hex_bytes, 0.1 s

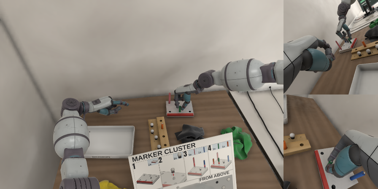R 173 864 848, -12 98 -17, -75 2 66, 0, tips 22 43 153, 24 72 156, 9 56 78. L -199 810 771, 42 87 26, -74 49 -46, 0, tips 44 -96 117, 40 -136 150, 8 -50 80. Base. Camera 931, -4 66 75, 100 6 0

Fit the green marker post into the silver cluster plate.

800800800800800800FED8097F1803800800800800800800800800800800800800FFF800800800800800800800800800800800800
